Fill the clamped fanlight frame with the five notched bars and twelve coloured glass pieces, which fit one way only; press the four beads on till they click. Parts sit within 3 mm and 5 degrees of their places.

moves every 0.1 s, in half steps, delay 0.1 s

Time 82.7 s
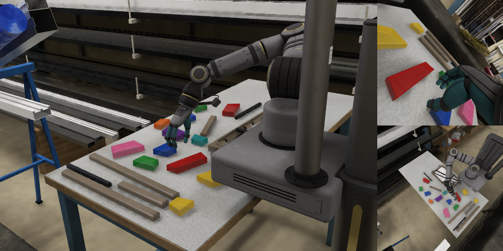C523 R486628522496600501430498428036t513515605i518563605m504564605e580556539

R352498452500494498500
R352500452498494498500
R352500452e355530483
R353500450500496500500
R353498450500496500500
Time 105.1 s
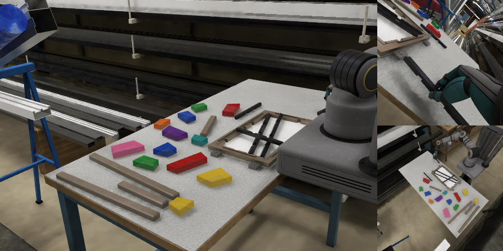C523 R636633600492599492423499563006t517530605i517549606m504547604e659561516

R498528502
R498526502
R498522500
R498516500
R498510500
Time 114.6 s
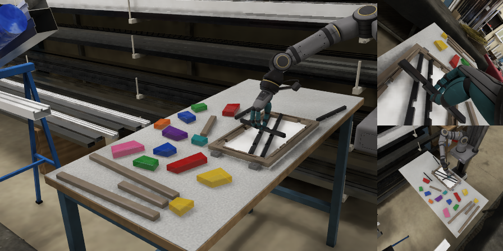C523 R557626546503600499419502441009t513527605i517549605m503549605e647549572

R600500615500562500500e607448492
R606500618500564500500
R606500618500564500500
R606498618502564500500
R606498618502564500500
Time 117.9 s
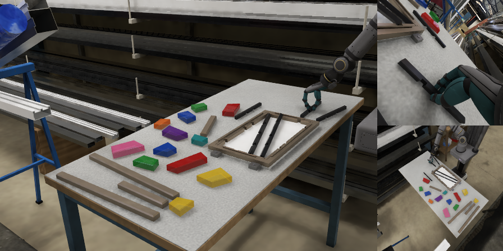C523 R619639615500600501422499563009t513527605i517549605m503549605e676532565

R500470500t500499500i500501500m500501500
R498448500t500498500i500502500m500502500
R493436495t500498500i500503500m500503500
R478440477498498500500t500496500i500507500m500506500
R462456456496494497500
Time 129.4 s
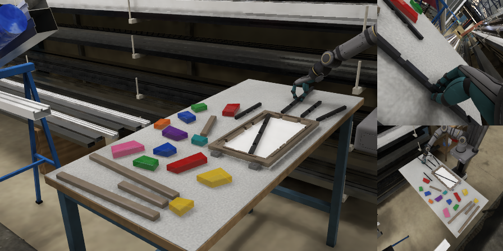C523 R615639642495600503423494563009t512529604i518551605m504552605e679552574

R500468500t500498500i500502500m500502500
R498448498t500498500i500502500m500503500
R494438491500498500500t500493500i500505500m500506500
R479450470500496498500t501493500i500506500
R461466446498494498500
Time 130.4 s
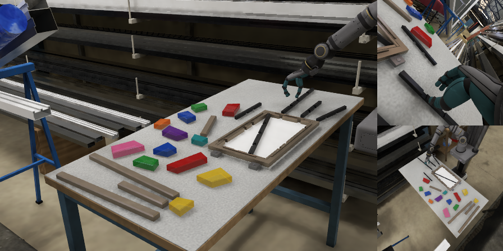C523 R598628618499600500417499556025t512521604i518558605m504558605e666531566

R408498364497486493500
R408498364495486493500
R408500364495484493500
R408500364495484493500
R408500364497484493500
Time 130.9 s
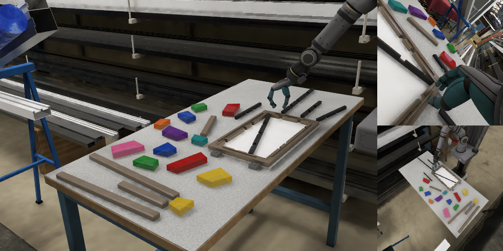C523 R580628591503600498412504547025t512521604i518558605m504558605e649522556

R408498364497486493500
R411498369497486493500
R422500385497488493500
R438502409499490496500
R460508442
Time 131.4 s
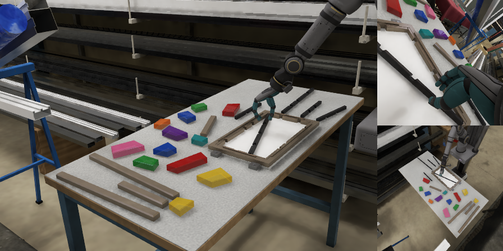C523 R561628564508600497408509538025t513521604i518558605m504558605e630519539

R479510470500496498500
hold
R498504500500498500500
hold
hold
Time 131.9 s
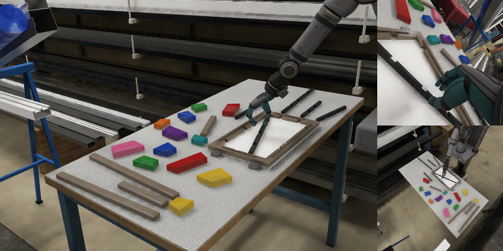C523 R557630558510599497407510536025t513521604i518558605m504558605e625520534

hold
hold
hold
R502498502
R504498503
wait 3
R500510500
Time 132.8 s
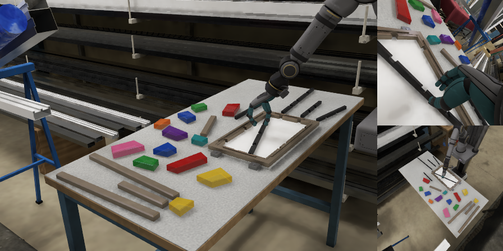C523 R558630558509600497407510535025t513521604i518558605m504558605e625520535

R500520500
R502528500
R502528500
R502524500
R502520500
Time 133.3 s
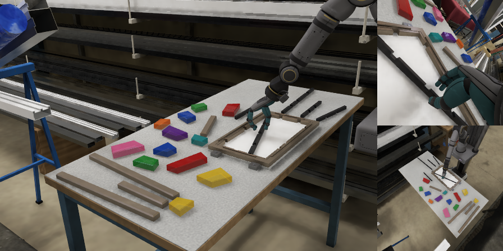C523 R558634558509600497407510535025t513521604i518558605m504558605e623522535

R502514500
R502510500
hold
hold
hold
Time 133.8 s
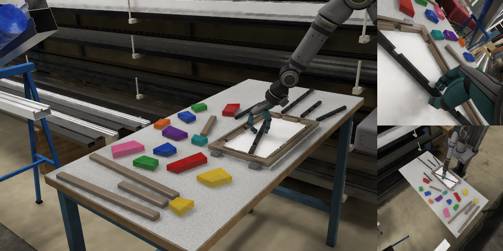C523 R558637558509600497407510535025t513521604i518558605m504558605e621524535

Rt500503500i500498500m500498500
Rt500505500i500495500m500496500
Rt500505500
Rt500504500i500495500m500496500
Rt500504500i500495500m500496500
Rt500504500i500495500m500496500
Rt500499500i500498500m500496501
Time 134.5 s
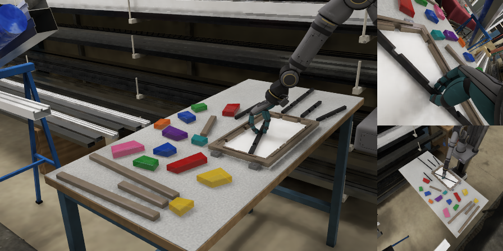C523 R558637558509600497407510535013t513526605i518552606m504552605e621524535

Rt500501499m500501500
Rt501507498i500496498m500500499
Rt501512496i499493497m500498498
Rt501514496i499491497m500496499
Rm500497499
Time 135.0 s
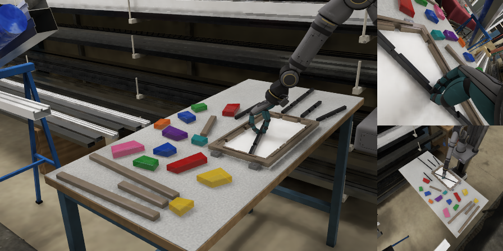C523 R558637558509600497407510535009t513528604i518549605m504551604e621524535

hold
hold
R500496500
R500490500
R500482500
R502476500
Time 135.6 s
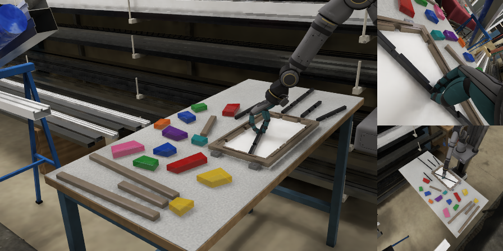C523 R558636558509600497407510535008t513529604i517549605m503551604e622523535

R502470500
R502466502
R500468502
R500474502
hold
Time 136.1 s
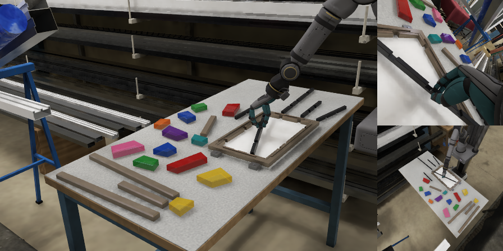C523 R558630558509600497407510535008t512530604i517550605m503551604e625520534

hold
hold
hold
R502490502499504504500
R504486501500510508500
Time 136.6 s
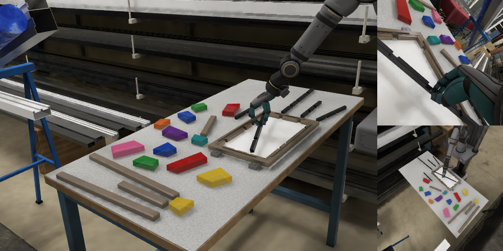C523 R558629558509600497407510535008t512530604i517550605m503551604e626519534

R506488501503518517500
R506496499505526525500
R506504499508532532500
R508510501510534532500
R507516503509530528500
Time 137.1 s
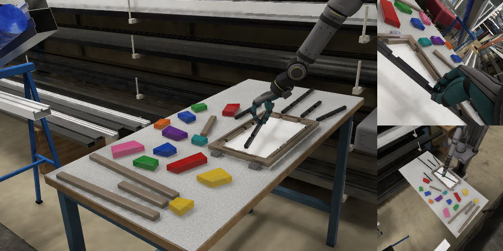C523 R558628557496600499412497548008t512530604i517549605m503551604e624518527

R507518503508524522500e467520461
R506518503505516515500e474520477
R504514501e483514484
hold
hold
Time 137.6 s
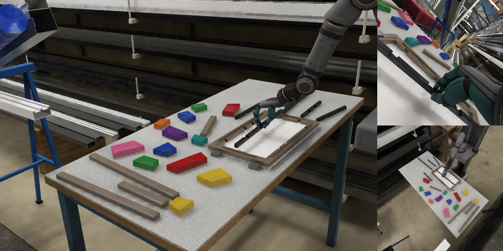C523 R559631558480598505423481561008t512529604i517549605m503551604e618521519

hold
R500504500500500502500
R500508500498502502500
R500512500
R500512502
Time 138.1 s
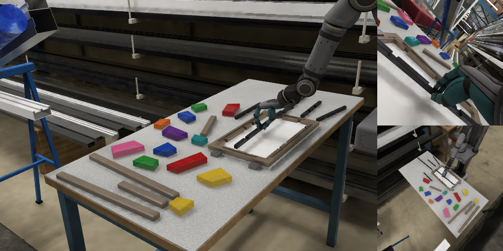C523 R559633558480598505424481562008t512529604i517549605m503551604e617522519

R500510502
R502510502
hold
R502502500t501510496m500496498
hold
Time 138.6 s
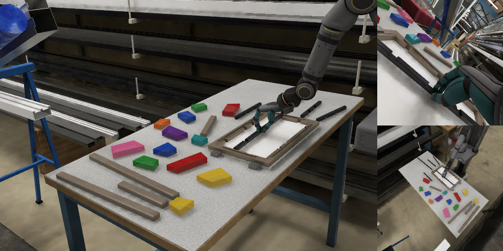C523 R559635558480598505424481562008t512529604i517549605m503551604e616524519

hold
R500502500
R500508502
R500510502
R502508502
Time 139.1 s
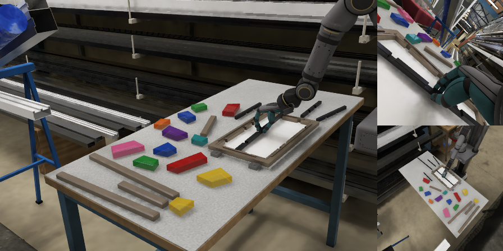C523 R559636558480598505424481562008t512529604i517549605m503550604e615524519

hold
hold
hold
R500502500t501506499i500496499m500499500
R500500500t501500500i500499500m500499500
R500488500t500499500i500501500m500501500
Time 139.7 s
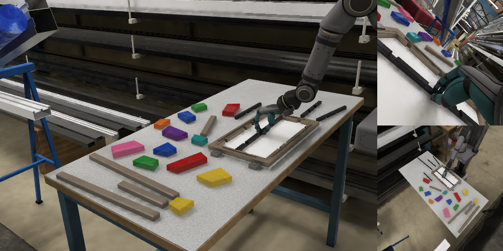C523 R559637558479598505424481562008t512528604i517549605m503550604e615525520

R502472502t500498500i500502500m500502500
R506456509t500498500i500502500m500503500
R513452519t500498500i500503500m500503500
R530462544498500498500t500492500i500510500m500508500
R547478574499498496500m500507501
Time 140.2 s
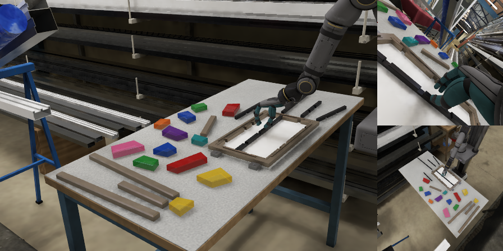C523 R561629560480598505424481562018t512524604i517554605m503555604e620520521

R566492602497498493500
R577498620498498491500t501497500m500503501
R583498630498498491500
R586498634498498489500
R586498634498498491500e557510584
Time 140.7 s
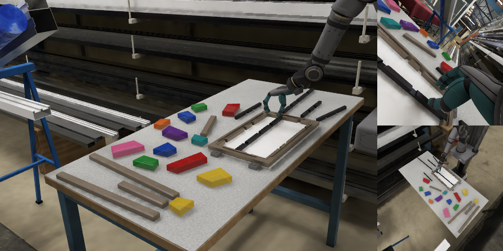C523 R575628582485599503422486561030t513518604i517561605m503561605e627518535

R586500634498498489500
R587500632498498491500
R587500632500498490500
R587498632500498492500e549532562
R587498632500498490500e525540552
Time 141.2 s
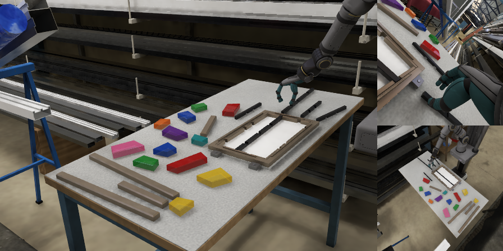C523 R593628611492600502421492560030t513518604i517561605m503561605e641522552

R585498630498498489500
R582502625498498489500
R569506607500498492500
R555512584499498494500
R533518551
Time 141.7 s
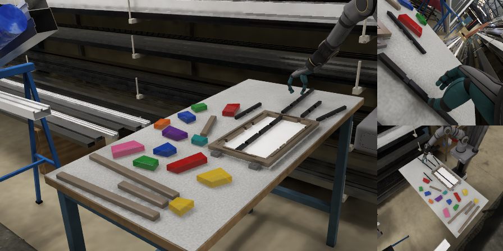C523 R611629637498600500419499559030t513518604i517561605m503561605e644532563

R518522526
R504518509
hold
hold
hold
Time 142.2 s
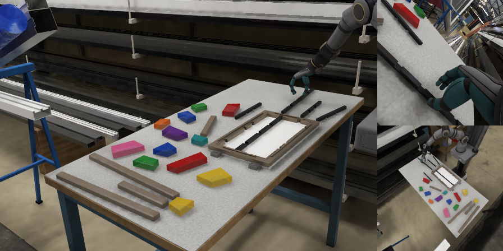C523 R614632642499600500419499559030t513518604i517561605m503561605e644539567

hold
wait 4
R500518498t500504500i500495500m500495500
R500536498500500498500
R500542498t500504500i500495500m500495500
R500534500t500504500i500495500m500495500
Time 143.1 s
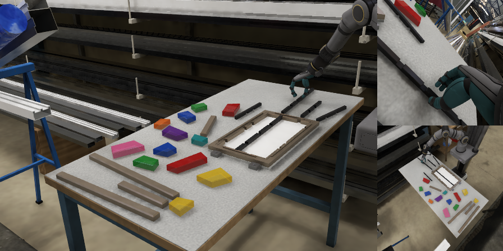C523 R614637642500600500419500559022t513521604i517556605m503556605e644541568

R500518500i500495500m500495500
R500508500t500503501i500495500m500494500
Rt500503501i500494500m500494500
Rt500504500i500494500m500494500
Rt500506500i500494500m500500499
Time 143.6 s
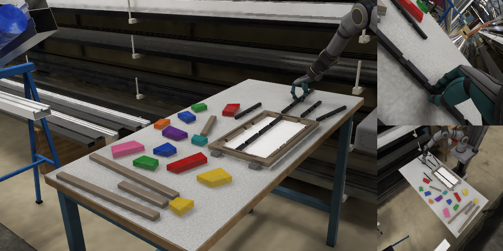C523 R614639642500600500419500559010t513525605i517548606m503548606e644543569

Rt499504499i500495499
Rt500507498i500496498m500497499
Rt501512496i500493497m500494499
Rt501516495i499491496
Rm501495498
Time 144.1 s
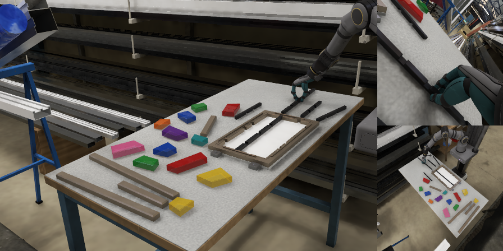C523 R614639642500600500419500559007t513527605i518547606m503547605e644543569

Ri499490496m501495498
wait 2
R500486500
R500472500
R498450500
R497440493
